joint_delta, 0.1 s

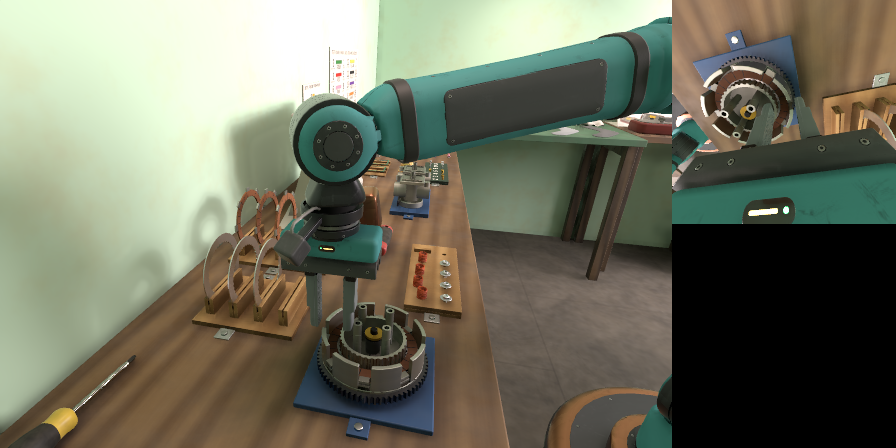R joints -30 12 89 1 80 112, 680 360 69, -1 0 -100, 99 13 -1, 30. Camera 532 744 371, 32 -86 -39, -93 -36 1

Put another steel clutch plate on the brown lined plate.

R500500496500505500500
